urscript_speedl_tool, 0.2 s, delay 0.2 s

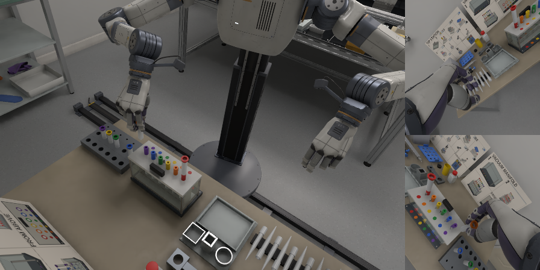R -130 563 588, 0 100 0, -24 0 -97, 6, tips 14 37 125, 25 56 126, 6 59 125, -10 42 56, -22 42 51. L 344 551 471, 0 100 0, 67 0 74, 16, tips 15 -31 124, 24 -62 125, 7 -63 125, -10 -40 66, -21 -39 59. Camera 1593, 6 71 70, 100 -9 0

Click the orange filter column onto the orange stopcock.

speedl(in_tool([0.219, 0.097, 0.016, 0.00, 0.00, 0.00]), a=5) # right
rq_move(255) # right
set_thumb([0.000, 0.000, 0.000]) # right
set_index([-0.006, -0.007, -0.004]) # right
set_middle([0.000, 0.000, 0.000]) # right
set_ring([0.000, 0.000, 0.000]) # right
set_little([0.000, 0.000, 0.000]) # right
speedl(in_tool([0.000, 0.000, 0.000, 0.00, 0.00, 0.00]), a=5) # left
rq_move(213) # left
set_thumb([0.000, 0.000, 0.000]) # left
set_index([0.000, 0.000, 0.000]) # left
set_middle([0.000, 0.000, 0.000]) # left
set_ring([0.000, 0.000, 0.000]) # left
set_little([0.000, 0.000, 0.000]) # left
